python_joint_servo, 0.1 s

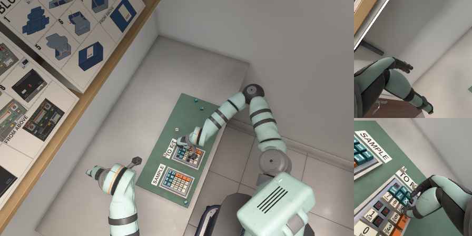R joints 69 80 -80 125 70 -71 95, 438 -259 903, -15 0 -99, 99 -1 -15, 17, tips 13 18 105, 12 59 104, 6 37 62. L joints 121 45 -69 71 120 -111 89, 566 71 1302, 0 0 -100, -100 0 0, 81, tips 13 10 103, 18 -89 104, 3 -90 105. Torso joints 261. Base. Camera 262 160 2113, 20 -41 -89, -92 -40 -3
right.servo_j([1.204, 1.390, -1.397, 2.186, 1.226, -1.238, 1.665])
right.gripper.move(0.017)
right.move_thumb(0.013, 0.018, 0.105)
right.move_index(0.012, 0.059, 0.104)
right.move_middle(0.006, 0.037, 0.062)
left.servo_j([2.117, 0.778, -1.212, 1.242, 2.087, -1.945, 1.560])
left.gripper.move(0.081)
left.move_thumb(0.013, 0.010, 0.103)
left.move_index(0.018, -0.089, 0.104)
left.move_middle(0.003, -0.090, 0.105)
torso.move(0.261)
base.move(0.000, 0.000, 0.000)

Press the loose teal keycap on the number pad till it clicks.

right.servo_j([1.188, 1.374, -1.404, 2.170, 1.211, -1.228, 1.663])
right.gripper.move(0.018)
right.move_thumb(0.012, 0.018, 0.104)
right.move_index(0.012, 0.061, 0.105)
right.move_middle(0.005, 0.037, 0.061)
left.servo_j([2.116, 0.772, -1.212, 1.231, 2.085, -1.944, 1.554])
